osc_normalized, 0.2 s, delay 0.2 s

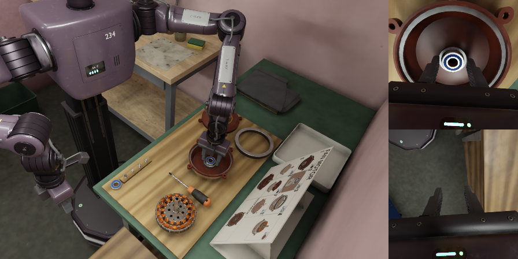R 360 -309 174, 0 0 -100, 100 0 0, 39. L 473 209 44, 0 0 -100, 94 34 0, 49. Base. Camera 865 -371 924, -45 53 -72, 70 71 8

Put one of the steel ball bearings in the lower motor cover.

[0.000, 0.000, 0.000, 0.000, 0.000, 0.000, 0.29, -0.003, -0.002, 0.012, 0.000, 0.000, 0.000, 0.12, 0.000, 0.000, 0.000]
